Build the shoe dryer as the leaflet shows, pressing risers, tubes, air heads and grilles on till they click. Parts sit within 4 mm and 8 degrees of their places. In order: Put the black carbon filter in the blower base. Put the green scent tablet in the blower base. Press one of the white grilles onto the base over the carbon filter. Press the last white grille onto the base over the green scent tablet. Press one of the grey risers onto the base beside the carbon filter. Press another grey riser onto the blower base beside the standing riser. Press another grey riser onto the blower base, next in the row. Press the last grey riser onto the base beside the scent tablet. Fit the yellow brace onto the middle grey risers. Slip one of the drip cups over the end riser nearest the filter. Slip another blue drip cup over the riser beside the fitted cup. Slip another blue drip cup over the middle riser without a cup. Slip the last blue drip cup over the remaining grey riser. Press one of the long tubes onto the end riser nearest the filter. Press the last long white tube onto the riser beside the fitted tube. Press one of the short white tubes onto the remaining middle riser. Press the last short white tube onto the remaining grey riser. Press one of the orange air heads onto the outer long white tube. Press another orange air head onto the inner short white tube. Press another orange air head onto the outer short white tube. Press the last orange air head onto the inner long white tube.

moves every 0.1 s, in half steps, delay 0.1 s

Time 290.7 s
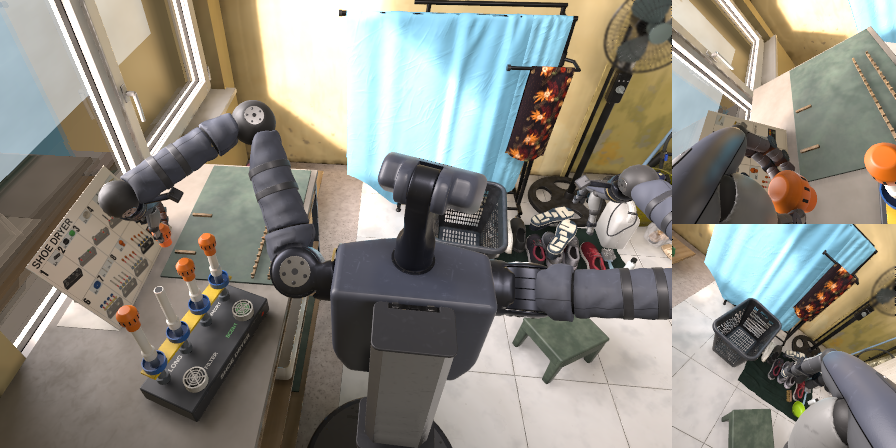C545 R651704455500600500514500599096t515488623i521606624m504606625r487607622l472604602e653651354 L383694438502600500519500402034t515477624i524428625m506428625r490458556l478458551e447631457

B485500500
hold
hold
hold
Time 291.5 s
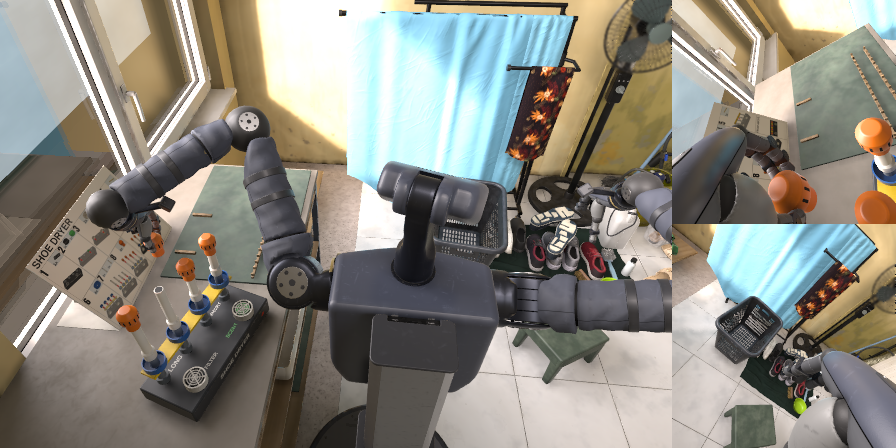C545 R651704450500600500514500599096t515488623i521606624m504606625r487607622l472604602e652651346 L382690428502600500520499402034t515477624i524428625m506428625r490458556l478458551e445629448

L524458416499484506500e507460462
L531468416498484503500e515450453
L531488420500486500500e503464457
L526510432502488497500
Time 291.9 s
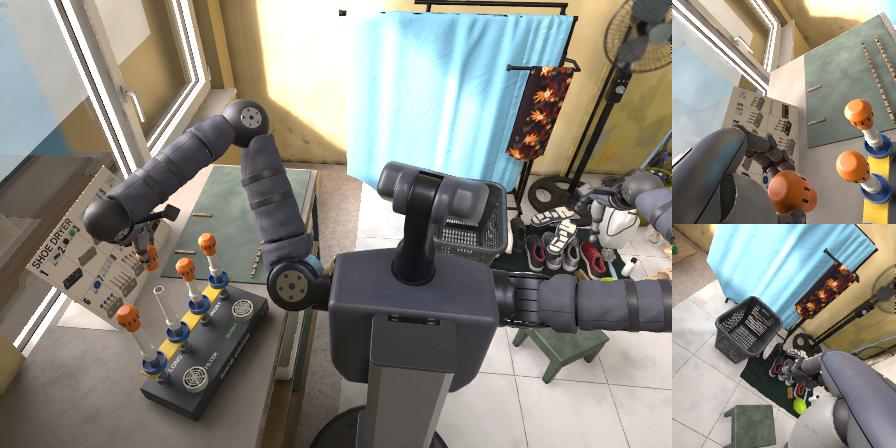C545 R651704450500600500514500599096t515488623i521606624m504606625r487607622l472604602e652651346 L387682409498600499531500405034t515477624i524428625m506428625r490458556l478458551e446621440

L515528457500492496500
L503534483
L501522498
hold
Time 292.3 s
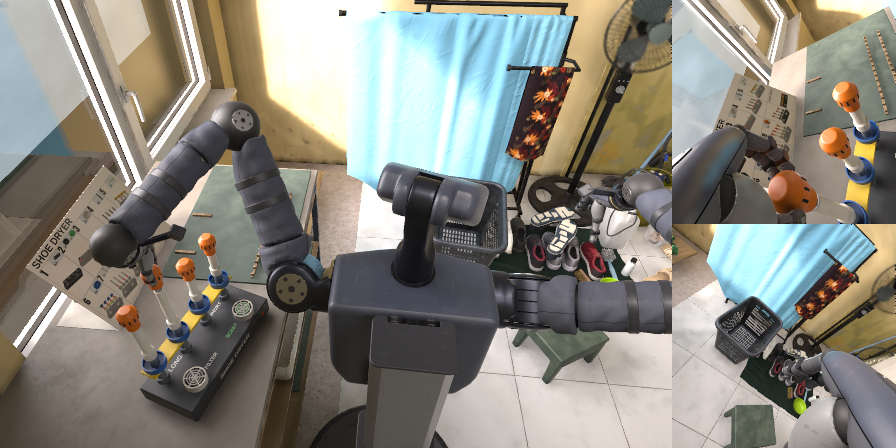C545 R650704450500600500514500599096t515488623i521606624m504606625r487607622l472604602e652651346 L390688402500600500536500407034t515477624i524428625m506428625r490458556l478458551e442619435

hold
hold
L498502499
L497504501
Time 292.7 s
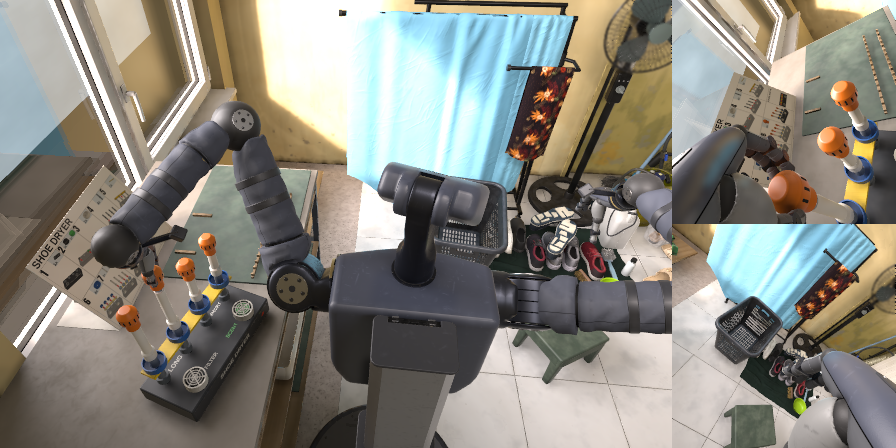C545 R651704450500600500514500599096t515488623i521606624m504606625r487607622l472604602e652651346 L391688401500600500536500407034t515477624i524428625m506428625r490458556l478458551e442619436

L498508499
L498510499
L500510500
L500510500
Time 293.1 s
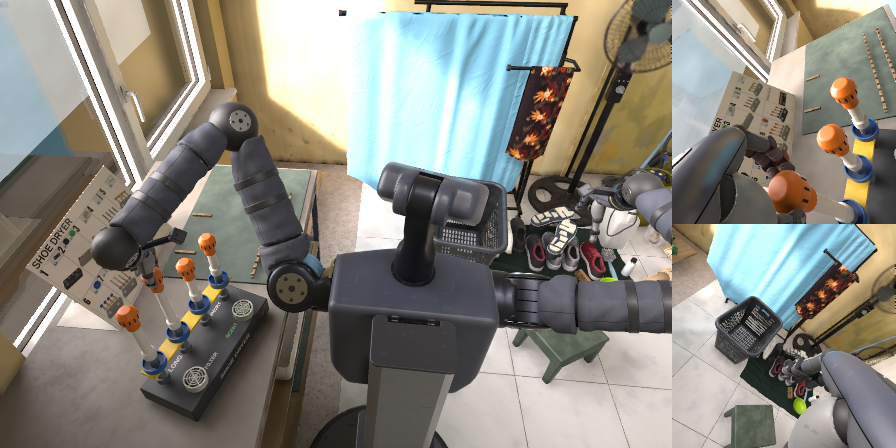C545 R651704450500600500514500599096t515488623i521606624m504606625r487607622l472604602e652651346 L390690401500600500536500407034t515477624i524428625m506428625r490458556l478458551e441619435

L500512500
L500512500
L500510500
L501510498
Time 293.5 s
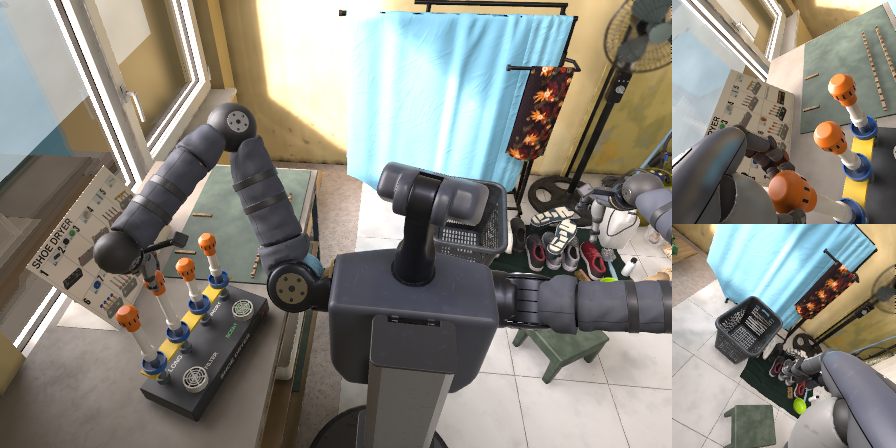C545 R651704450500600500514500599096t515488623i521606624m504606625r487607622l472604602e652651346 L390692401500600500536500407034t515477624i524428625m506428625r490458556l478458551e440620435

L501512498
L500514500
L497498501
hold
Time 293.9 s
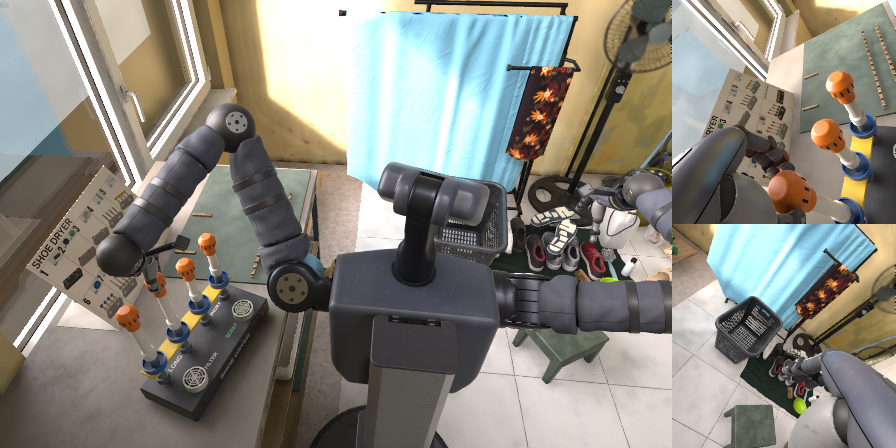C545 R651704450500600500514500599096t515488623i521606624m504606625r487607622l472604602e652651346 L391694401500600500536500407034t515477624i524428625m506428625r490458556l478458551e439620435

hold
hold
hold
hold
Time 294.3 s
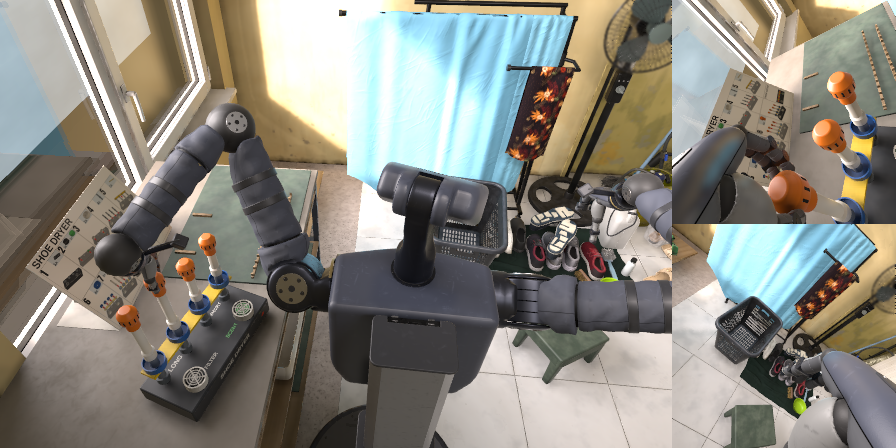C545 R651704450500600500514500599096t515488623i521606624m504606625r487607622l472604602e652651346 L390693401500600500536500407034t515477624i524428625m506428625r490458556l478458551e440620435

L500498500t502473492i498514497m500513496r500499500
L500502500t505459482i497522493m500520491
L500508500t506454478i497524492m500523490
L500512500t506453477i497526491m499524490
L500516500
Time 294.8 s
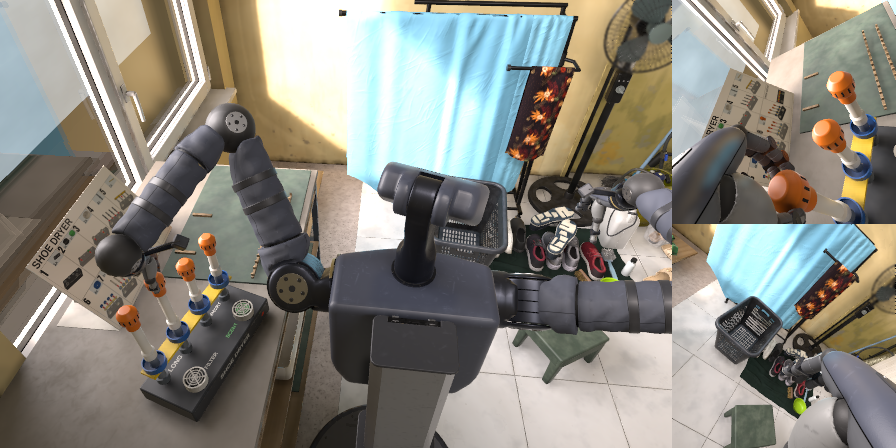C545 R651704450500600500514500599096t515488623i521606624m504606625r487607622l472604602e652651346 L390694401500600500536500407032t515476624i523429625m507428625r490457556l478458551e439620435

L500516500
L500518500
L498522499
L497524501
